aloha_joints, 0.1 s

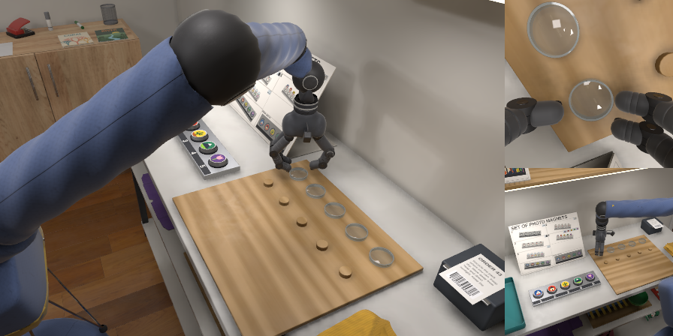R joints 128 19 -128 88 -67 36 5, 854 -111 39, 0 1 -100, -87 50 0, 47, tips 0 -36 159, 15 34 161, -15 34 160. Torso joints 372. Base. Camera 338 -868 672, 36 74 -57, 90 -44 0
[2.233, 0.324, -2.236, 1.530, -1.166, 0.635, 0.080, 0.31, 0.000, -0.036, 0.159, 0.015, 0.034, 0.161, -0.015, 0.034, 0.160, 0.372, 0.000, 0.000, 0.000]

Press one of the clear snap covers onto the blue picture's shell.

[2.232, 0.327, -2.234, 1.534, -1.165, 0.626, 0.090, 0.31, 0.000, -0.036, 0.159, 0.015, 0.034, 0.160, -0.015, 0.034, 0.160, 0.372, 0.000, 0.000, 0.000]
